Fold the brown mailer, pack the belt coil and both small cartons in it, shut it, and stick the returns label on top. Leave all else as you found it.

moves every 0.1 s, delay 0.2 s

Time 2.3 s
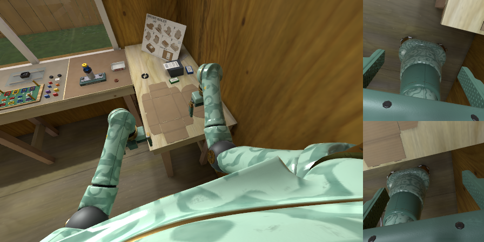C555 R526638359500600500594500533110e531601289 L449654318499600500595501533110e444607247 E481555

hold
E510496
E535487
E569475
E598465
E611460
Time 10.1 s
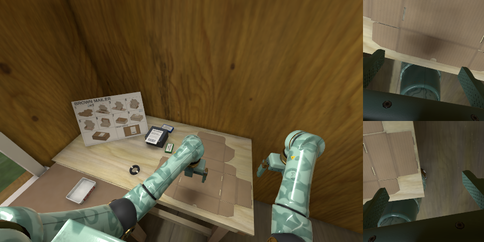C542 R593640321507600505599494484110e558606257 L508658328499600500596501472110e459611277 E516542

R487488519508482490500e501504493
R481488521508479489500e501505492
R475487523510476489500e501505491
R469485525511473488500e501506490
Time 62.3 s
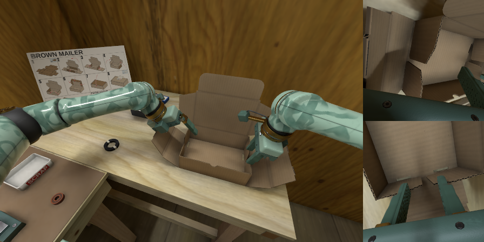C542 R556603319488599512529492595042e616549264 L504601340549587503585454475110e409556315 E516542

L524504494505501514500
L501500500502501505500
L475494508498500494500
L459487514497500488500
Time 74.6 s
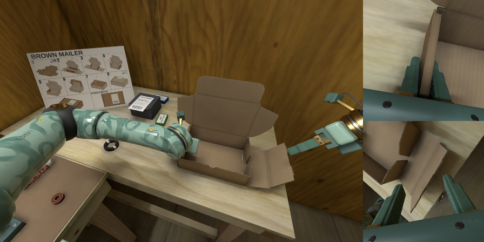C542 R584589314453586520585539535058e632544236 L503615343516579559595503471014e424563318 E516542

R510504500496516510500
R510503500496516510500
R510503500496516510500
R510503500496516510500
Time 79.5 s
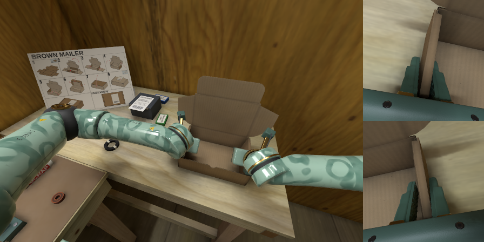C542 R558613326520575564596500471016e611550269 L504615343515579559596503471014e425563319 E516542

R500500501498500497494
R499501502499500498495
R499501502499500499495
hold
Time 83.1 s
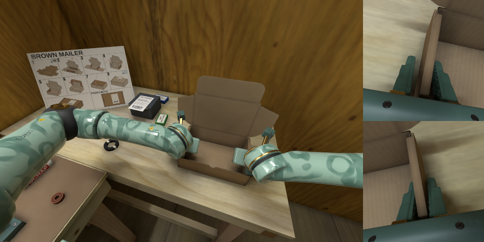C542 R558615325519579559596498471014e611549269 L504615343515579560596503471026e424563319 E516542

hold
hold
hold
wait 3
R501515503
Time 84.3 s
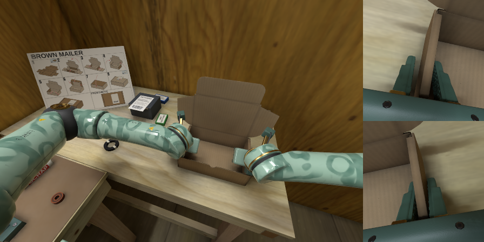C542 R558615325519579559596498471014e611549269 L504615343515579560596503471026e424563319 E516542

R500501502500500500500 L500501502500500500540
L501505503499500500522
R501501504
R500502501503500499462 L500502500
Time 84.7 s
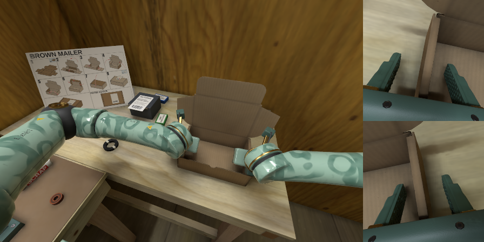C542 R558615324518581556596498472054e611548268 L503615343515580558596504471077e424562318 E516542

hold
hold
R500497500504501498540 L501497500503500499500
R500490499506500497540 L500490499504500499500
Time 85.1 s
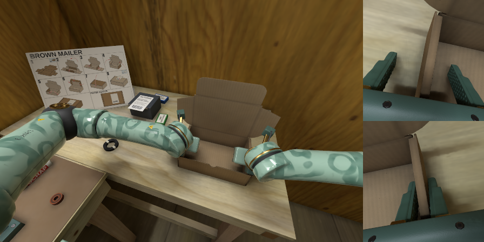C542 R558615325519580558596498472016e611548268 L503615343515580559596504471077e424563318 E516542

R497482491507494499540 L496476488501500499500
R495476483507487501511 L490464477497500500500
R497473480506483502500 L481459478494500502500e484470503
R501472482506482502500 L471463488493500502500e474468498
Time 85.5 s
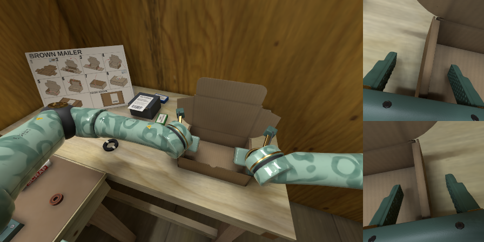C542 R557608321515574566598498480066e615547264 L502606338516579559596503471077e422559318 E516542

R507472486506482501500 L459476498493500502500
R513474489506482501500 L449490504493500502500
R520478493505482502500 L444500505493500502500
R526481497505482502500 L443503506492500502500
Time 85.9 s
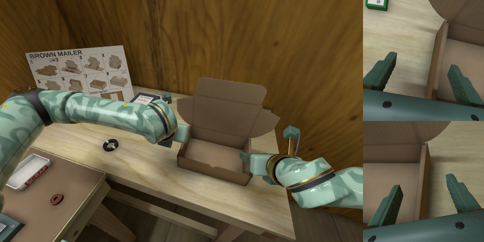C542 R559598316497569572600501502066e627542248 L489595336514584553595502470077e406549314 E516542

R530483499505482502500 L444504506493500502500
R530485500505482501500 L444505506493499502500
R528487503505482501500 L445505506493499502500
R524489507505482502500e503487477 L448504506493500502500
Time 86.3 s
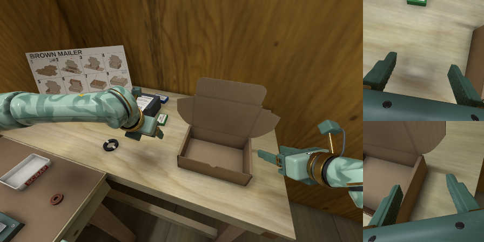C542 R570590315476563574596503528066e635538224 L465596338513589544595501470077e385547299 E516542

R519491512505484502500e500486493 L452504506494500502500
R515494515505487501500e499493503 L459504505495500502500
R512497516504488501500e499504508 L462503504495500502500
R512498521504486501500e499515514 L463507504495500502500
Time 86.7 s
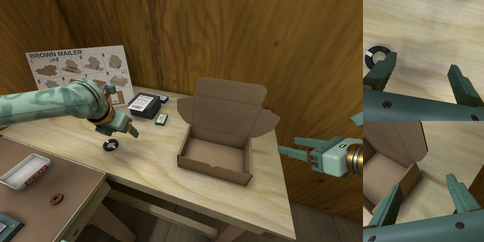C542 R579585318457556571587503549066e635534219 L444598341510593535595501470077e375544286 E516542

R510499525505484502500e498522520 L464513504495499501500
R506498520504487502500 L473524503494499501500
R502498510503494502500 L486535502494500502500
L496531500496500502500
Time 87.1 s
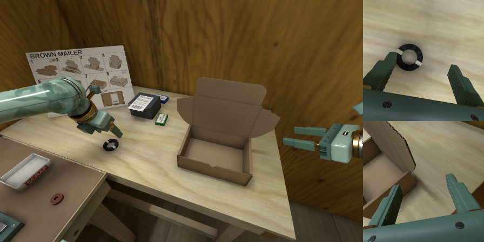C542 R584585328443551565576501565066e634541225 L429602342509595529596500471077e371543279 E516542

R499500499500500500500 L499516499
hold
L500499499500500500500
hold
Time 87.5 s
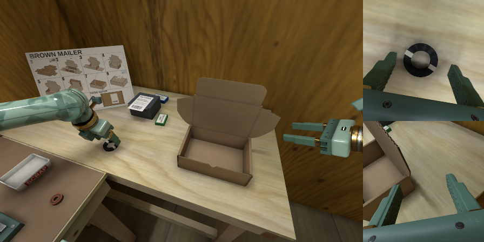C542 R584584329441549564574501568066e634541226 L427612342507597524596500471077e372545281 E516542

hold
L500500500
R500500499
R500499498
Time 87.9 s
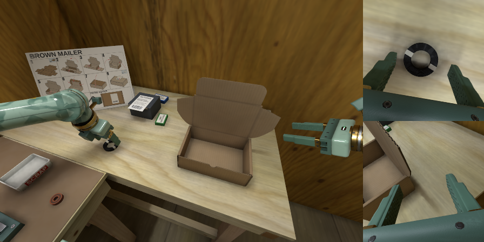C542 R584584329441550564574501568066e634541226 L427611342507597523596500471077e372545281 E516542

R499499497 L499499499
hold
hold
L500500500
hold
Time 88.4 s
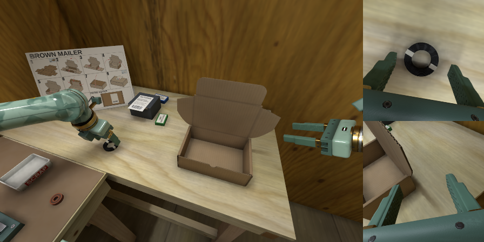C542 R584584328441550564574501568066e634541225 L427611342507597523596500471077e372545281 E516542

L500504500500500500497
L499510501
L498515502499500500497
L499516501499500500497
L500512500500500500497
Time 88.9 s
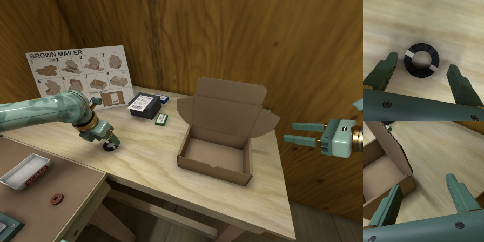C542 R584584328441550564574501568066e634541225 L427614343507597523596500471073e372546281 E516542

L500506499501500500497
L500501499500500500497
L499500499500500500497
L500500500500500500497
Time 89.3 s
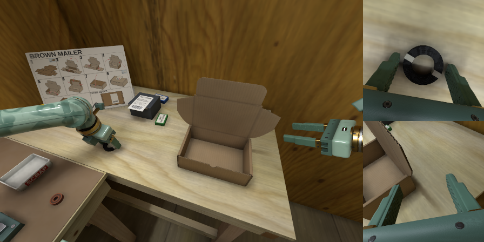C542 R584584328441550564574501568066e634541225 L426618343507597523596500470067e373546282 E516542

L500500500500500500497
L500499500500500500497
L500499500500500500497
L500499500500500500497
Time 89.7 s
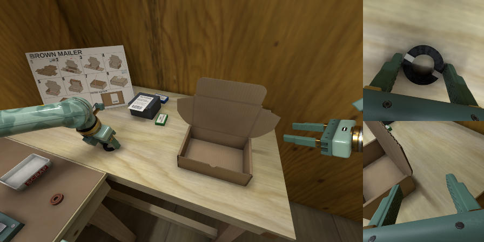C542 R584584328441550564574501568066e634541225 L426618343507597523596500470061e373546282 E516542

L500500500500500500497
L500500499500500500497
hold
L499500499500500500497
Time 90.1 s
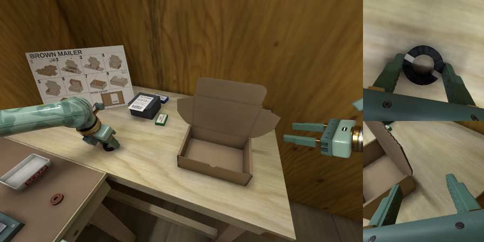C542 R584584328441550564574501568066e634541225 L426618343507597523596500470057e373546282 E516542

hold
hold
L500500500500500500497
hold
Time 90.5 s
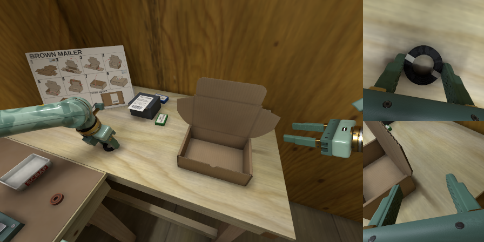C542 R584584328441550564574501568066e634541225 L426618343507597523596500470054e373546282 E516542

hold
L500483500
L500465500
L504454500500500500497
L511455500
L527467501
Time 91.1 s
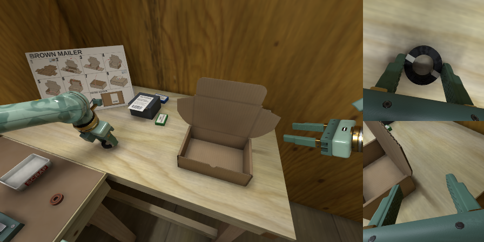C542 R584584328441550564574501568066e634541225 L426609343507597523596500471053e372544281 E516542

L542480502
L553489502e525501538
L556493501e531501540
L556494500e535501539
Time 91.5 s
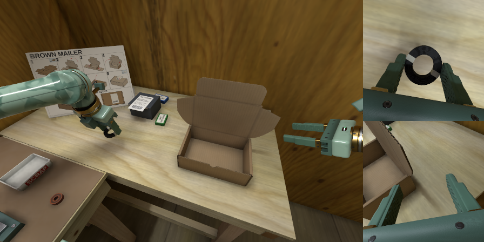C542 R584584328441550564574501568066e635541225 L439597344507597523596500471053e379544291 E516542

L557495498
L556496493
L556497488
L553497484
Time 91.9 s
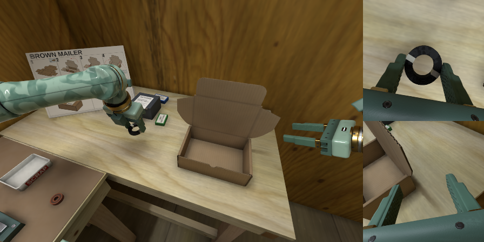C542 R584584328441550564574501568066e634541225 L466595343507597523596500471053e394545307 E516542

L553498482
L554499485
L556499490
L556499494
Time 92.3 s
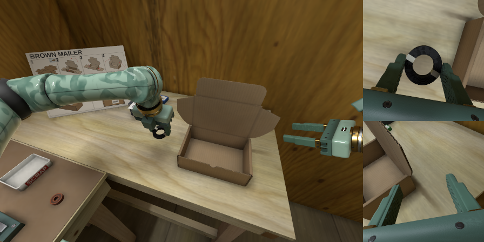C542 R584584328441550564574501568066e634541226 L486595337507597523596500471053e414543318 E516542

L557499496
R500499499 L556500497
L556501499
L554508504
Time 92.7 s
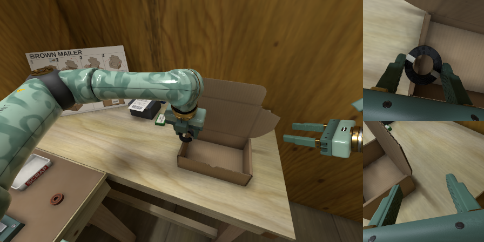C542 R584584328441550564574501568066e634541225 L510594335506597523596501471053e437541323 E516542

L548514509
L529511508
L511504504
hold
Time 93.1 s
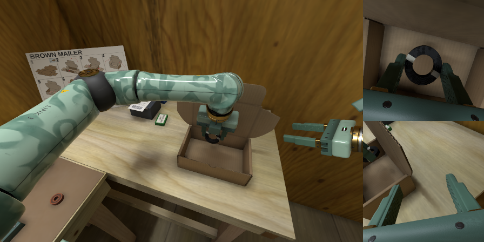C542 R584584328441550564574501568066e634541225 L531599337506597522596501471053e456544321 E516542

hold
L499500500
hold
L499509500
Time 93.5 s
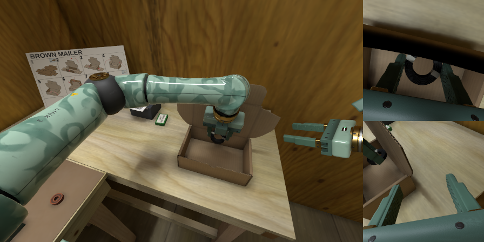C542 R584584328441550564574501568066e634541225 L532599338507597523596500470053e456545321 E516542

L499526500e499521499
L500537500
L500537500
L500529499
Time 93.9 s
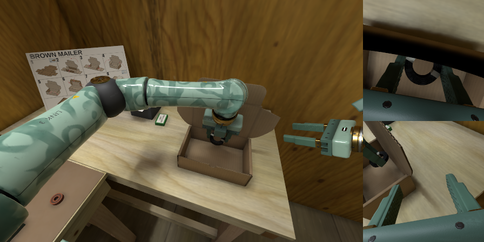C542 R584584328441550564574501568066e634541225 L531606338507597523596500471053e456551321 E516542

L499521499500500499500
L499512499
hold
L500500500
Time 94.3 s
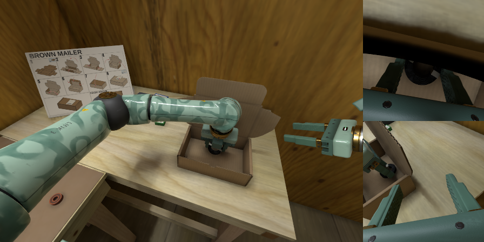C542 R584584328441550564574501568066e634541225 L531617338507597523596500470053e456557320 E516542

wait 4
L500499499
hold
hold
L499499499500500500535
hold
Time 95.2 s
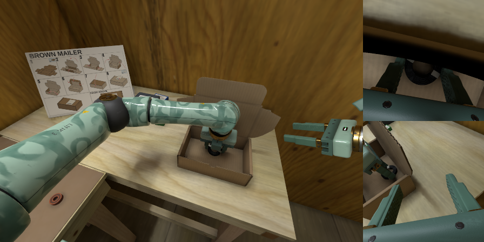C542 R584584328441550564574501568066e634541225 L532617338508597523596500470053e456557320 E516542

L500499500
hold
L499487498
L498465496
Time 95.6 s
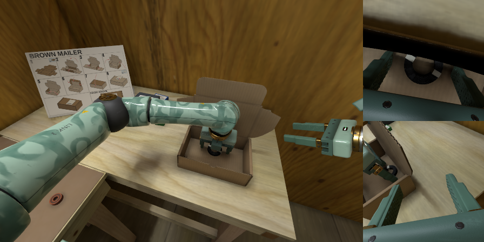C542 R584584328441550564574501568066e634541225 L532617338508597523596500470088e456557320 E516542

L495451493500501500500
L490451489500503501500
L479462490500507502500
L464479496499512503500
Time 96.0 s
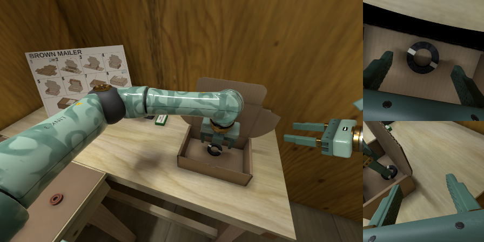C542 R584584328441550564574501568066e634541225 L530603336508597523595499469088e453546322 E516542

L453491502498517503500
L448497504498519504500
L447498504498520504500
L446499504498521504500e449509491
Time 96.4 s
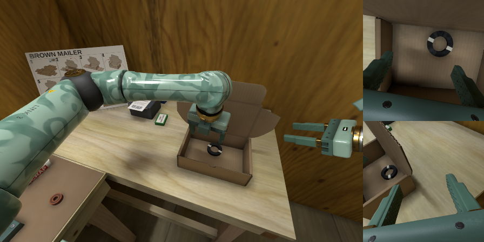C542 R584584328441550564574501568066e635541225 L513595335509598520586502449088e436544323 E516542

L447499507499521504500
L447500511499520504500
L450500516498520505500
L453500520498520505500
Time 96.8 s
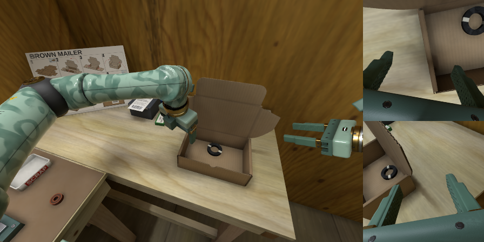C542 R584584328441550564574501568066e634541225 L494595337509598516570505429088e415547318 E516542

L461501526499520504500
L470502532499520504500
L482502539499520504500
L494502545499520504500
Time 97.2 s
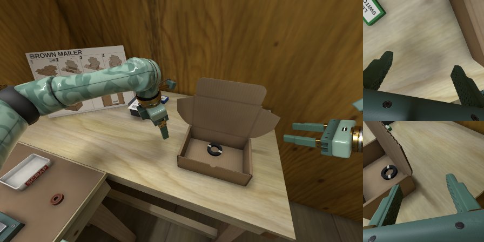C542 R584584328441550564574501568066e635541225 L476595347508599511546506412088e405549314 E516542

L502504549499520504500
L505504551499520504500
L506508548500520503500
L506514539500519503500
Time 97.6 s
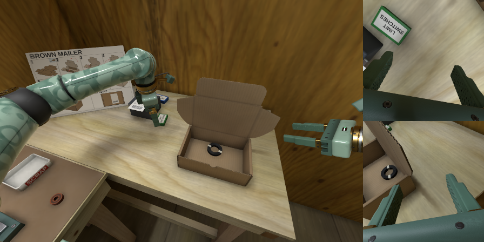C542 R584584328441550564574501568066e634541225 L473596368505600506515505401088e417551318 E516542

L504526526500519504500
L502537513500519504500
L501534504501514503500
L501517500501507501500
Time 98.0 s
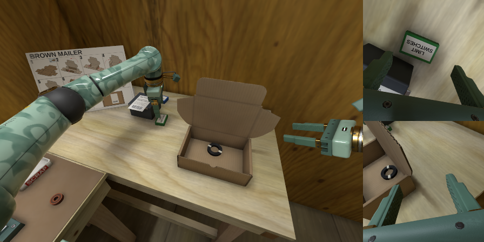C542 R584584328441550564574501568066e634541225 L474604380502600503490503401088e431555321 E516542

L501504500
hold
hold
L501507500500499500497
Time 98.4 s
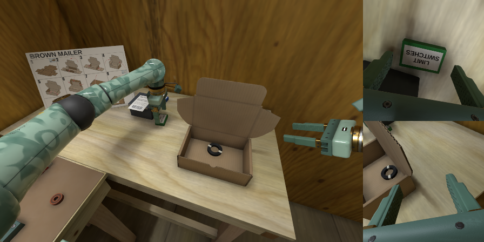C542 R584584328441550564574501568066e634541225 L474611381501600503480503402088e432558320 E516542

L500515501
L500519501
L500516501501500500497
L500509500
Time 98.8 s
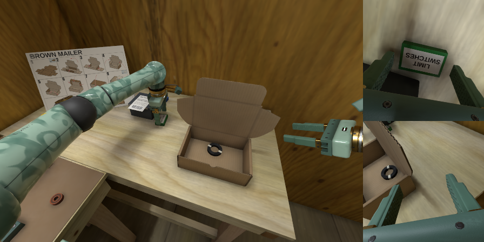C542 R584584328441550564574501568066e634541225 L475615381500600503481503402085e433560320 E516542

hold
hold
hold
L500500500500500500497
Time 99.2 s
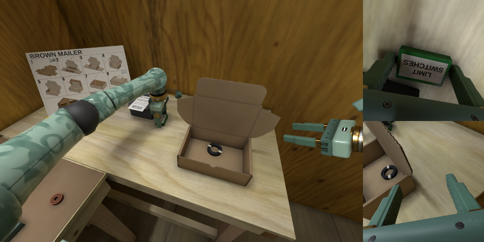C542 R584584328441550564574501568066e634541225 L475619381501600503481504402082e433561320 E516542

hold
L500499499500500500497
hold
L499499499500500500497
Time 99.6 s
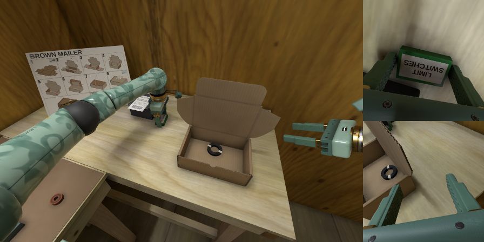C542 R584584328441550564574501568066e634541225 L475619381501600503481503402076e434561320 E516542

hold
L500500500500500500497
hold
L500499500500500500497
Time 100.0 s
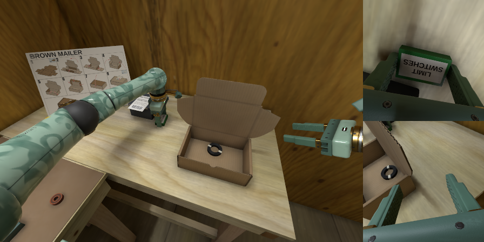C542 R584584328441550564574501568066e634541225 L475619381500600503481503402070e433561320 E516542

hold
hold
hold
L501485498
L501470496
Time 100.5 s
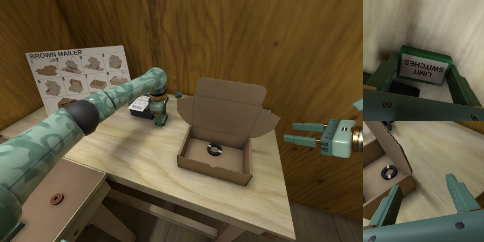C542 R584584328441550564574501568066e634541225 L475619381500600503481503402069e434561320 E516542

L500458491500501500500
L498455484
L495460475499502500500
L492471467
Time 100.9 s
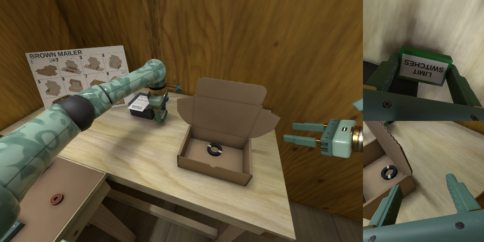C542 R584584328441550564574501568066e634541225 L475606379500600504480504402069e428555320 E516542

L489483458499502500500
L487491451
L488495448498502500500
L492497450
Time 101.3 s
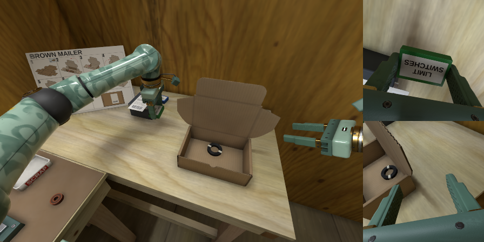C542 R584584328441550564574501568066e634541225 L472596364501600504478504403069e413551317 E516542

L503498456498502501500
L515498462498502501500
L531499470498502500500
L543500476
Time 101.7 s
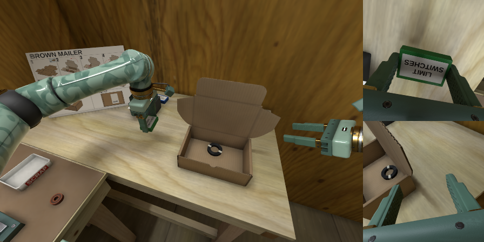C542 R584584328441550564574501568066e635541225 L471594345500600503475503403069e407549314 E516542

L549500481499502500500
L551499483499502500500
L551499485499502500500
L551500486e547502509
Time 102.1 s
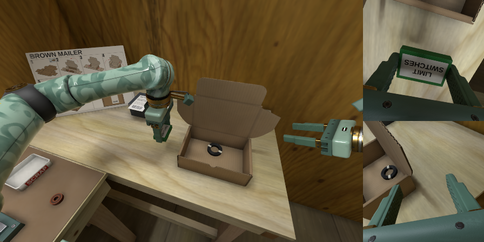C542 R584584328441550564574501568066e634541225 L491594335500600501473501404069e421548320 E516542

L549508489499502500500
L543515492
L526512495
L510505498
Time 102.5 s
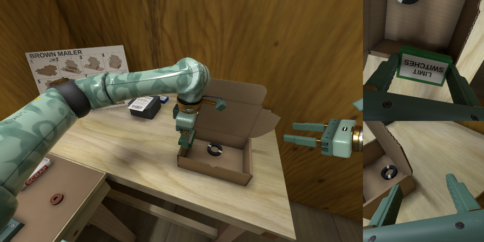C542 R584584328441550564574501568066e634541225 L511597331499600500471499404069e440549322 E516542

hold
hold
hold
hold
